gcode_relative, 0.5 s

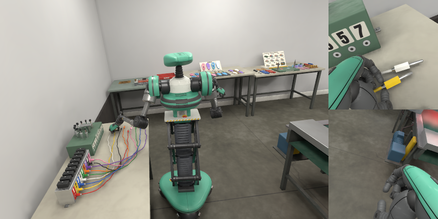R 376 -407 1033, 32 9 -94, -6 -99 -12, 7, tips 18 31 106, 18 63 108, 6 43 74, -10 40 66, -22 39 60. L 197 663 817, 34 5 -94, 13 -99 0, 6, tips 18 -32 107, 18 -62 108, 6 -44 74, -10 -40 66, -21 -39 60. Base. Camera -1492 62 1766, 91 5 -40, 1 -100 -9

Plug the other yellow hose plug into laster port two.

T1 G91 G1 X0.0 Y0.0 Z0.0 A0.0 B0.0 C0.0 S7.5
T2 G91 G1 X-1.1 Y-0.1 Z0.2 A0.0 B0.0 C0.0 S0.0
T2 M100 (thumb) 0.5 -5.2 -1.2
T2 M100 (index) 0.1 5.3 0.3
